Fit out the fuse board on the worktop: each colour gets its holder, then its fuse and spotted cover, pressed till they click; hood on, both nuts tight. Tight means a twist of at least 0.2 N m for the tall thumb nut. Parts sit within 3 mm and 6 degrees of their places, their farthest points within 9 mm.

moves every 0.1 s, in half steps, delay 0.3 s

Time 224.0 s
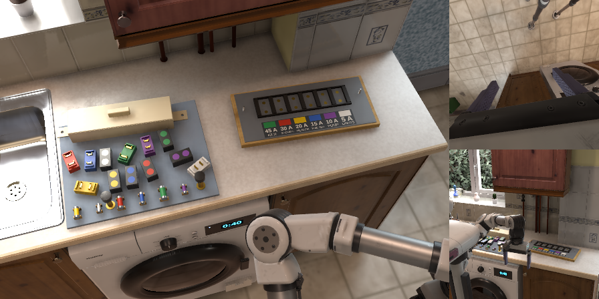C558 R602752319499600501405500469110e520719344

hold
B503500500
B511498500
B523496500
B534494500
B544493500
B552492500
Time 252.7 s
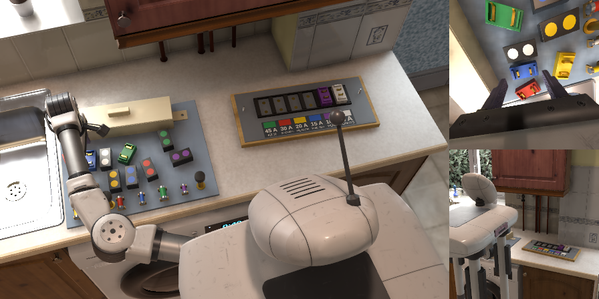C558 R395795432500600500511500401071e435746352

R500528500
R502518501
R502508501
hold
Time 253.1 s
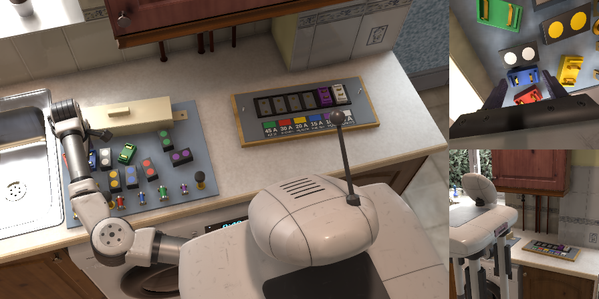C558 R395802432499600500511500401071e435749351

hold
R500500500501498498486
hold
R500500500500500500500
hold
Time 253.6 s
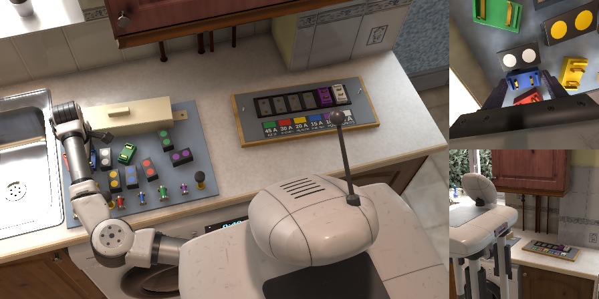C558 R395803432499600500511500401071e434750351

hold
hold
hold
hold
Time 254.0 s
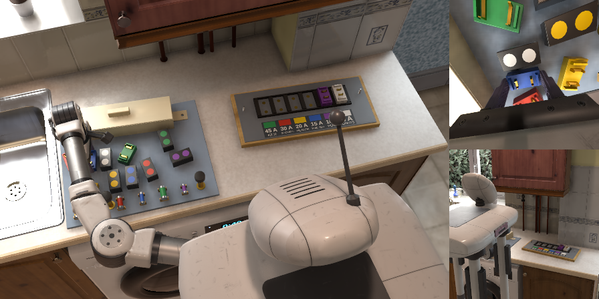C558 R395803432500600500512500401062e434750351

R500484500
R500464500
R508438503
R523426508
R551434517
R580452526
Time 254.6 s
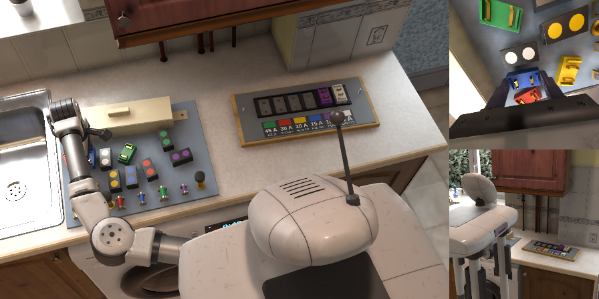C558 R396796432500600500512500401062e435746351

R597474530
R603490532
R603498532499498497500
R604500535
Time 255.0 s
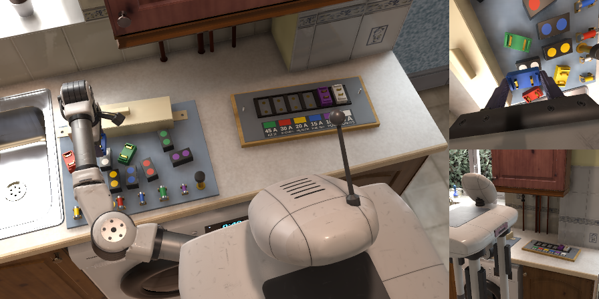C558 R411785437499600500512500401062e436740352

R602500534
R603498532500498500500
R603498532
R605500533
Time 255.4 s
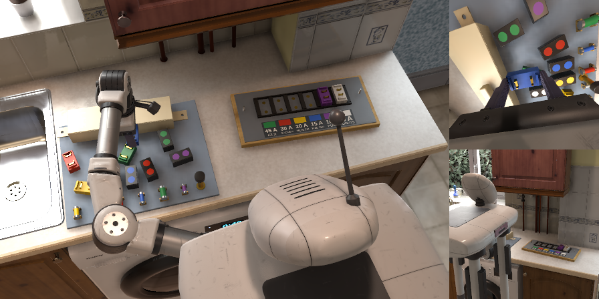C558 R434785445500600500513500401062e437738356

R603500532
R603500532501498498500
R602500534
R602500534
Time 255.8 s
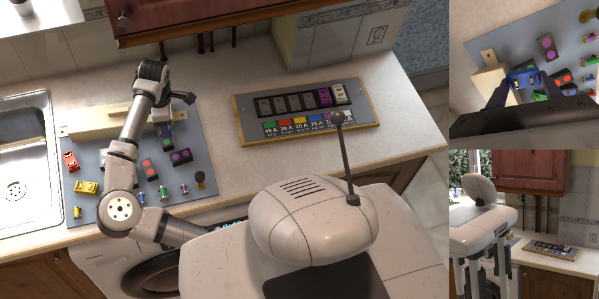C558 R454785451499600500514500401062e439736362

R603500532
R603500532500498500500
R603500532
R602498534
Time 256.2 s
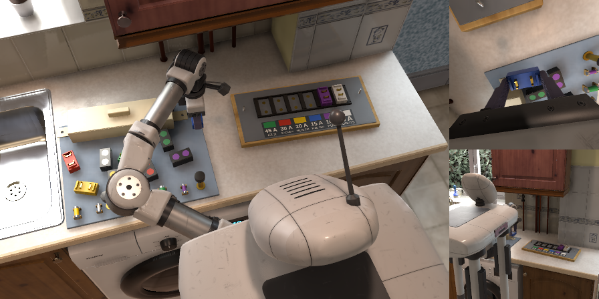C558 R479785460500600500515500401062e444733377

R602498534
R602500534501498498500
R603500532
R603500532
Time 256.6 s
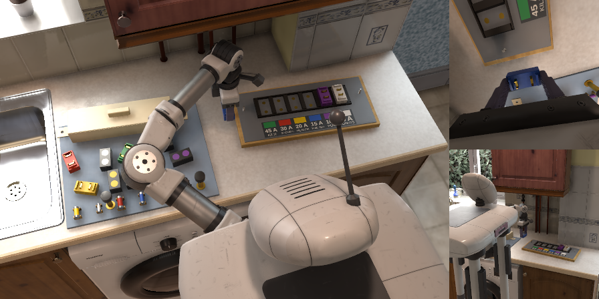C558 R499785466499600500516500401062e450732388

R603500532500500500500
R602500534
R602500534500498500500
R602500534
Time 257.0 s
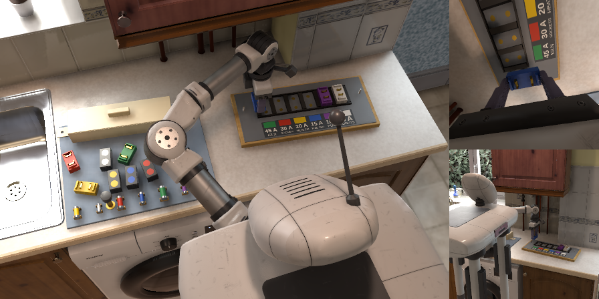C558 R521785474500600500517500401062e462731403

R601504531
R596510530
R576522525
R555532518
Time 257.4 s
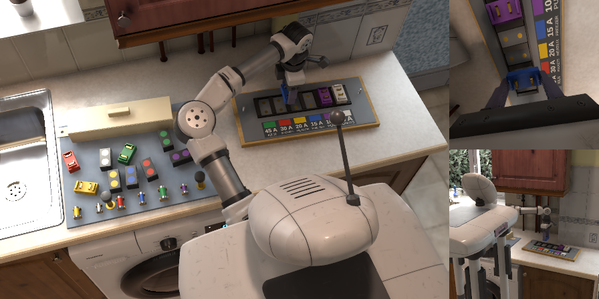C558 R547785482500600500518500402062e482731420

R530532510
R511526504
R504514499
hold
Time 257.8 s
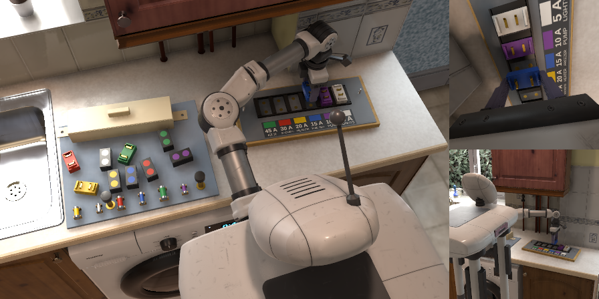C558 R559791487500600500518500402062e493735426

R500500500
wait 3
R498508499
R498516499500498500500
R498522499
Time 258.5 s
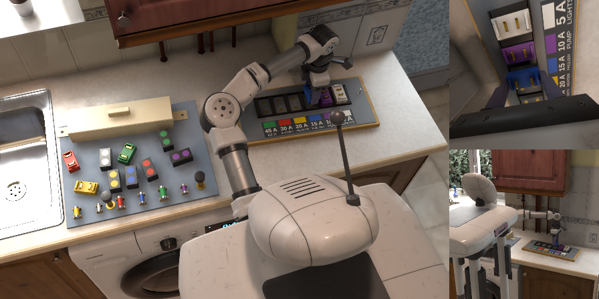C558 R560793487500600500518500402062e493736426

R501524498
R501520498
R500514500
R500508500
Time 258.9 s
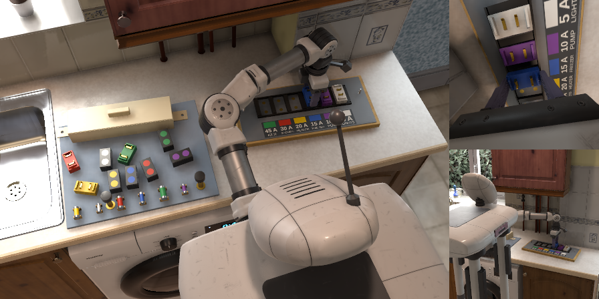C558 R560797487500600500519500402062e492738427

hold
hold
R500502500498500499510
R500502500498500499505
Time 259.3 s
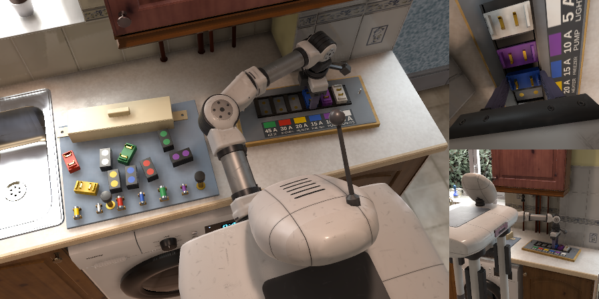C558 R560799487500600501519501402062e492739427

hold
hold
hold
hold
R500490500
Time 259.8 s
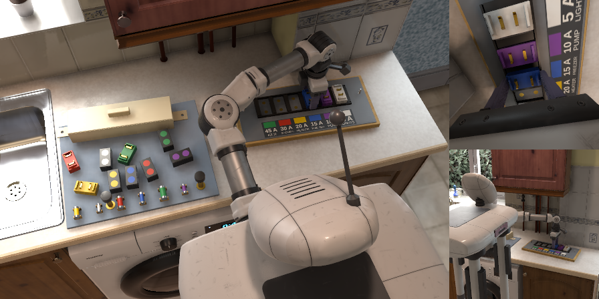C558 R560799487500600500519500402070e492739427

R500474500
R489460494500498500500
R471452486500494500500
R443460475500490500500
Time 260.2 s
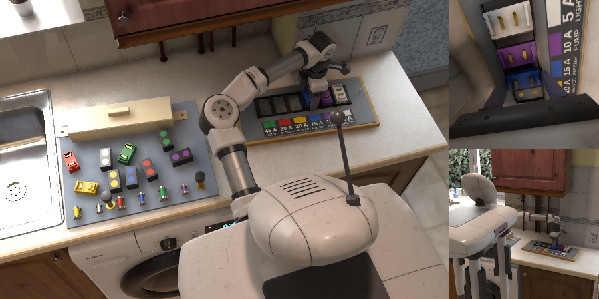C558 R560798487500600500518500402067e492738427

R419480465500488500500e427472453
R403496457500484500504e412494448
R399500454500482500500e408516446
R399500454500482500500e416512441
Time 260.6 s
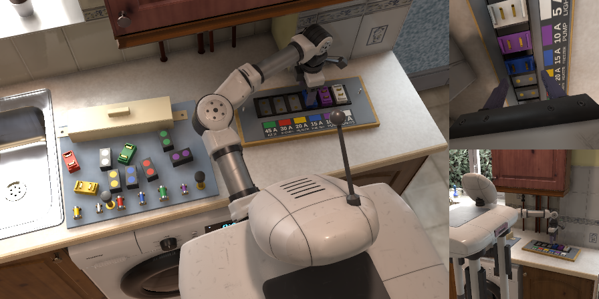C558 R553790483500600500522500403067e487733423

R399500454498480499500
R399500454497478501500
R401500455499476502500
R401500455500476500500
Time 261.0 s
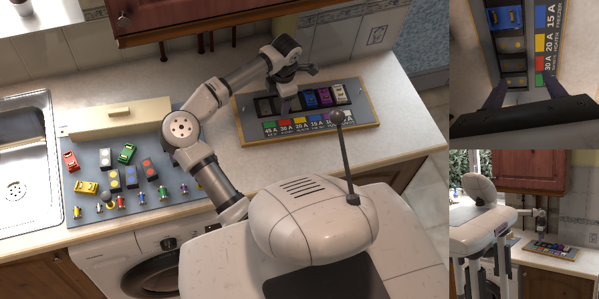C558 R529789472500600501536501407071e463733406

R399500454498476499500
R399500454498474499500
R401500456500474500500
R401500456499474502500
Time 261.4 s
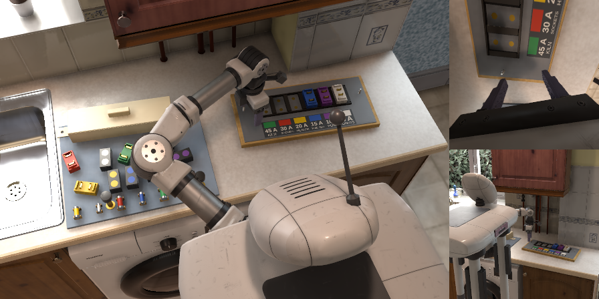C558 R510789463500600501550501414071e453733393

R399500454499474502500
R399500454500474500500
R399500454498474499500
R401500456498474499500
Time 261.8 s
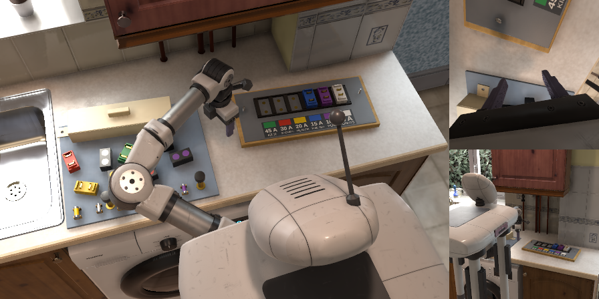C558 R485789452500600500568500427071e442733370

R401500456499474502500
R399500456499474502500
R399500454500474500500
R399502454500474500500
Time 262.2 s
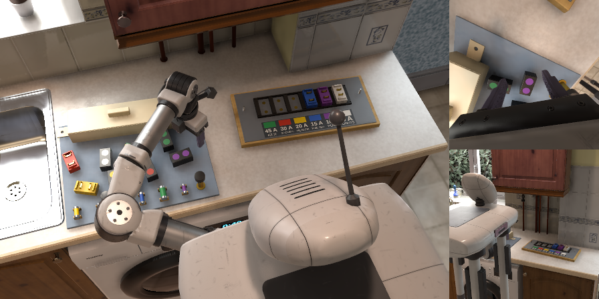C558 R466789443501600500580500440071e439733357

R401502455499476502500
R401500456499478502500
R399498456500478500500
R399500456500480500500
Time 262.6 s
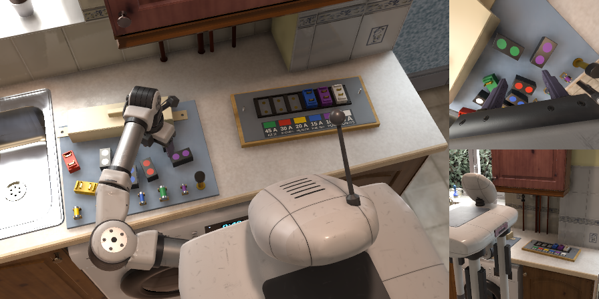C558 R441790431500600500591500459071e438735340

R399502454500480500500
R401502455499482502500
R403500457499484502500
R414502461499488502500
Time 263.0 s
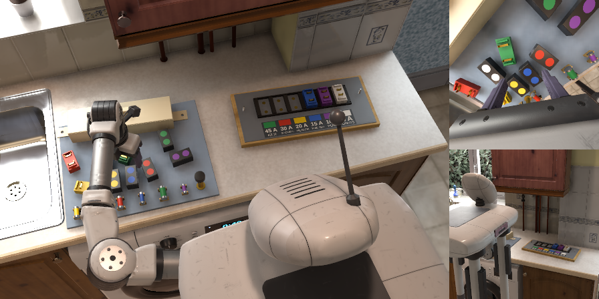C558 R420789421500600500597500474071e438737332

R428510468500490500500
R452516480500494500500
R480524491
R494522498499498502500
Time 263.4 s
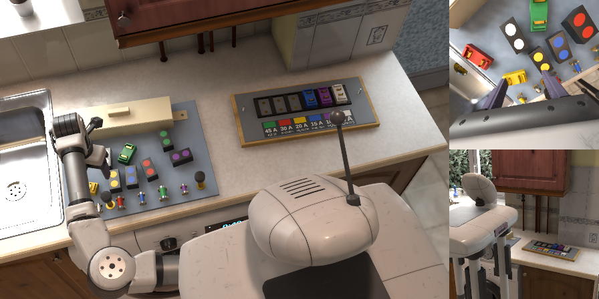C558 R402790413500600500599500484071e438738330

hold
hold
hold
hold
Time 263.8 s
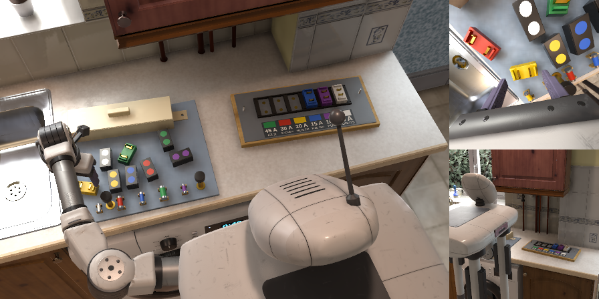C558 R395794410500600500599500487071e437741330

R503512499
R503526499
R503536499500502500500
R502536501
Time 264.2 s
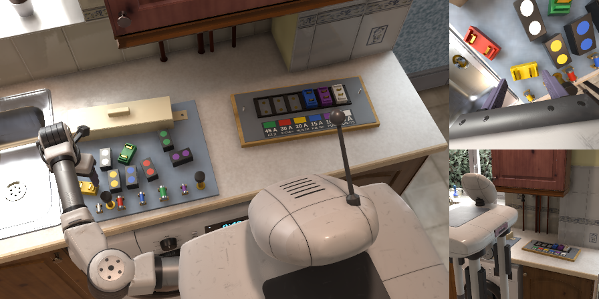C558 R395794410500600500599500487071e437741330

R500530500
R500518500
hold
R500502500
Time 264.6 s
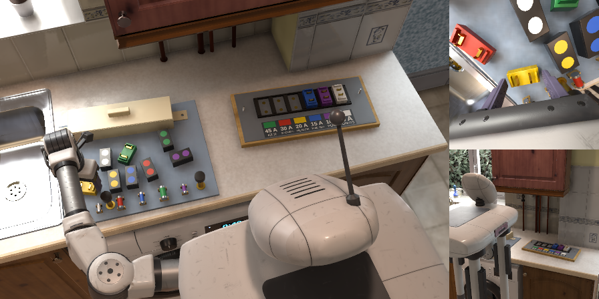C558 R396802409500600500599500486071e437744329

R500500500500500500486
hold
hold
hold
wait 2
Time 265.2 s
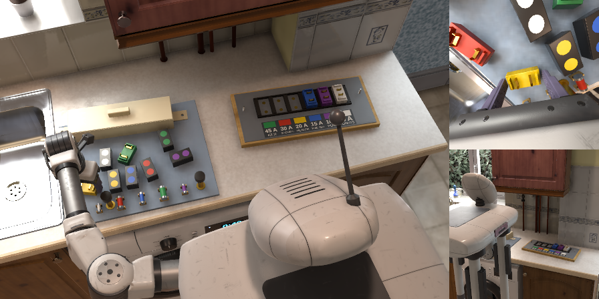C558 R396803409500600500599500487071e436745329

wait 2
R500484500
R502464501
R513440506500504500500
R529426514500508500500
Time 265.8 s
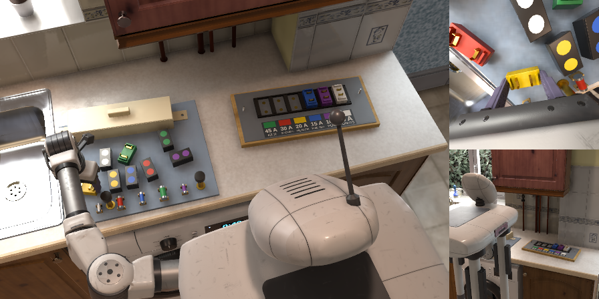C558 R396802409500600500599500486062e437745329

R558440528500512500500
R584462540500516500500
R596482547500518500500
R600494548499520497500
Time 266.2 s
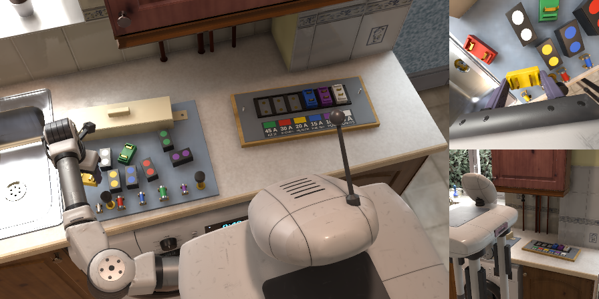C558 R403789413500600500598500481062e438738330

R602500549499522497500
R602500549500524500500
R601500546500524500500
R601498546501524498500
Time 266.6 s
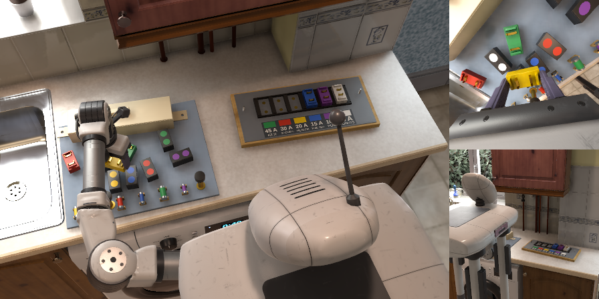C558 R424787423500600499594500466062e438735335

R600500548501526498500
R600500548501528498500
R600500548500528500500
R600500548500528500500
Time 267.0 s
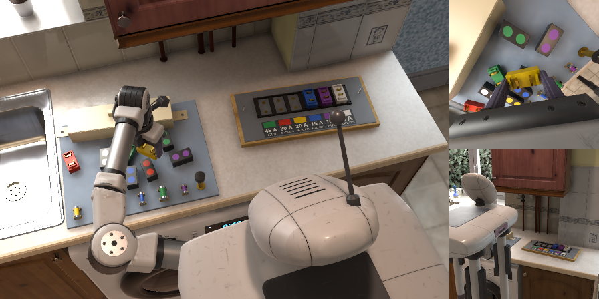C558 R443786433500600500587500452062e438734342

R600500548500528500500
R600500548501530498500
R600498548501530498500
R600498548500528500500
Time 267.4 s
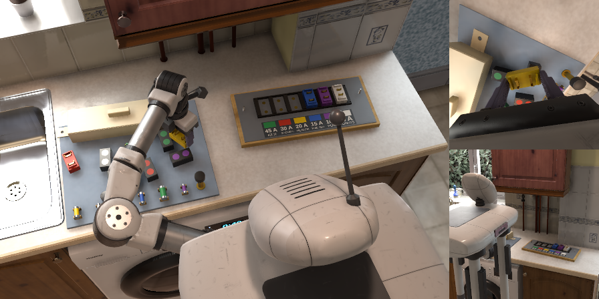C558 R468787445499600499573500432062e440732360

R600500548502528501500
R600500548503528499500
R600500548501526498500
R600500548500524500500
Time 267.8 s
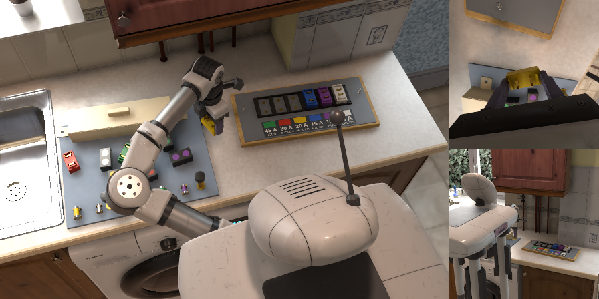C558 R490786456499600500557500418062e445732378

R600500548500524500500
R600500548500524500500
R600500548500522500500
R600500548502520501500
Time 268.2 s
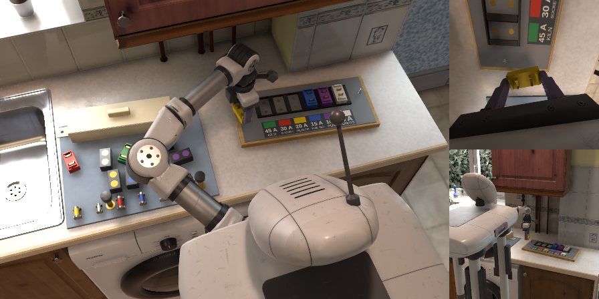C558 R512786467500600500540500408062e456732397

R598502547503518499500
R593506544501516498500
R578514537500514500500
R562522529502510501500
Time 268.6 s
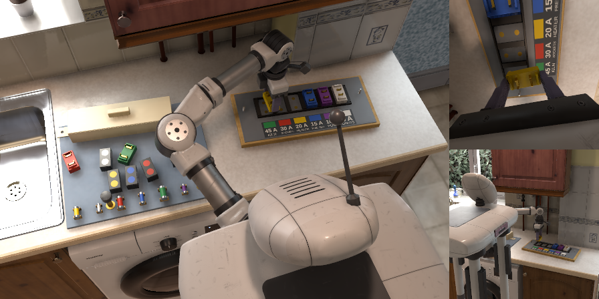C558 R534787477500600500525500403062e471733413

R536526518
R516524509501502498500
R506514502
hold
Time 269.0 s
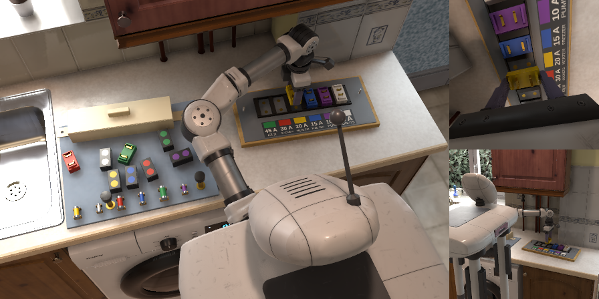C558 R547790484499600500518500402062e481735421

R500500500
hold
R500502500
R500508500
R500516500
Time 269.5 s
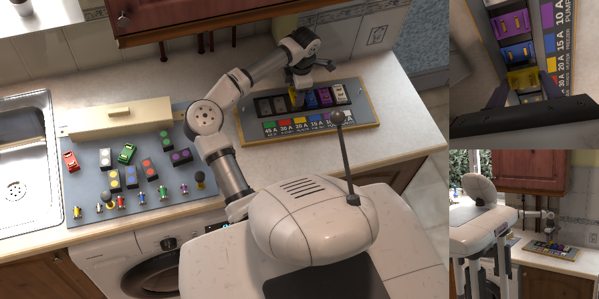C558 R548793484500600500517500402062e483737422

R500522500
R500524500
R500520500
R500514500
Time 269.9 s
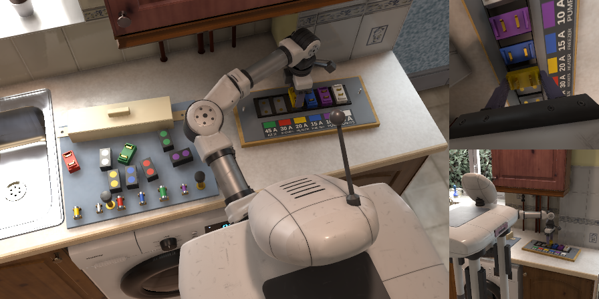C558 R548795484500600500517500401062e483739423

R498508499
hold
hold
hold
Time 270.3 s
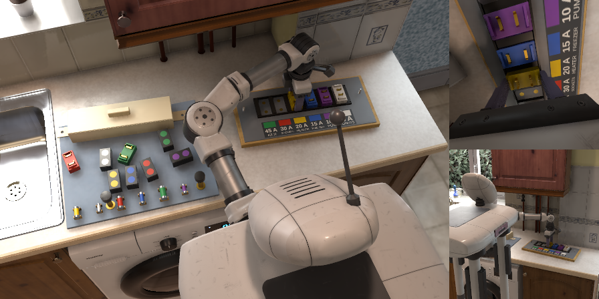C558 R548799484500600500517500401062e482740423

R500502500500500500510
R500502500500500500505
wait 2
R500490500
R500476500
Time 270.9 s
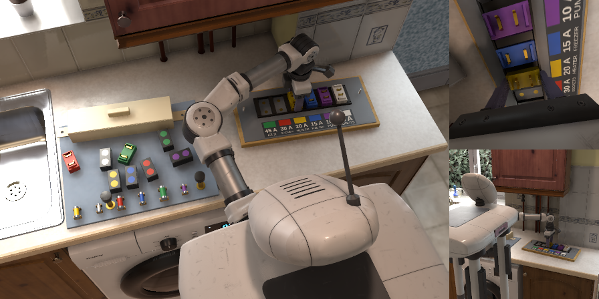C558 R548799484500600500517500401071e482740423

R489460496
R470448490500498500500
R442454483
R418472475500496500500
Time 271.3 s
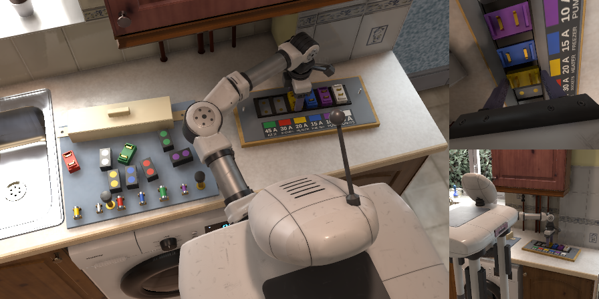C558 R548797484500600500517500401067e482739422

R403488470500496500504
R398496470500496500500
R398500470500496500500
R399502468497494501500
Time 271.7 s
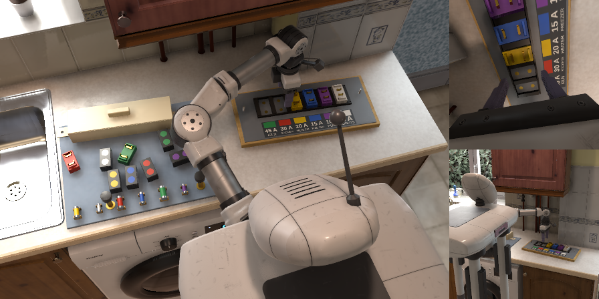C558 R533788480500600500520500402067e469734412

R399500469497494501500
R399498469500494500500
R399500469500494500500
R398500470500494500500
